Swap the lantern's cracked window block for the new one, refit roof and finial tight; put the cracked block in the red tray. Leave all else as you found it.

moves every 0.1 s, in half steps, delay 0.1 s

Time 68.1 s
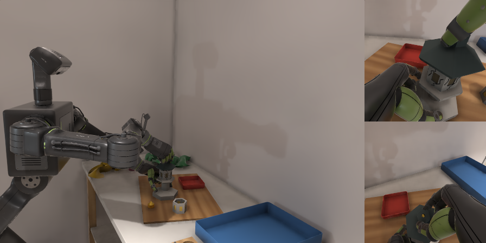C510 R487597549517583553596500470009t514530624i515566625m506544564r491541558l478541552e459561454 L483631553546573449424502435047t522495625i517410625m506455563r490457556l478458551e406603628

R498450500 L493504503t494499500i498503500m500501506r500501503l501501503
R498450500 L489486508t494503500i498500500m500503509r500502508l501503506
R498454500m500501499r500502499 L481468515501500504500t494503500i498499500m500501508r500502507l501502507
R498462500 L476450523504500503500t496503500
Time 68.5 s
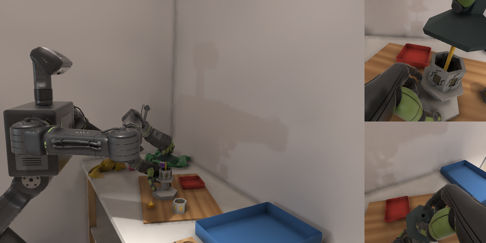C510 R487587549517583553595500470010t514530624i515566625m506544563r490541557l478542551e460556455 L482630554544575450424501434047t517496625i516410625m506458570r490459562l479461556e406603629

R496470497 L473442528506498503500t498496500i499504500m500499503r500500503l500500503e502464527
R502482488 L481436519507498505500t500486500i500515500m500499500r500500501l500499500
R506492473 L493434505509498507500t500497500i500504500m500500501r500500501l500500501
R514496449 L510428487509498509500t501489499i501511499m500500499l501500500
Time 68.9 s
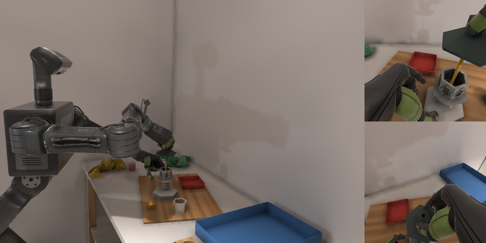C510 R487582548517584552595500470010t514530624i515566625m506545562r490543556l478542550e459553454 L478618559542578454425501434037t515489625i515419625m506456574r490460566l479461559e407596633

R521496428 L522424475509498509500t500504500i500495500m500500501l500500501
R526494411 L525430471509498509500i500495500e567462458
R527494399 L520438473509498507500t500506500e559462460
R530494397500498498500 L513456482505498505500e539474470
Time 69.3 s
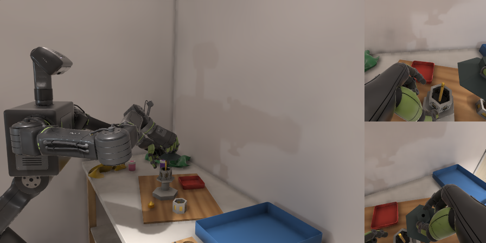C510 R493582532516584552595500470010t514530624i515566625m506545562r490543556l478542550e456553440 L482603555537583459426500432040t515491625i515415625m506456575r490460566l478461560e419590627

R529494399 L506474489504498503500e523486481
R529494399 L503486496
R529492399 L500494500500500500500
R531492400
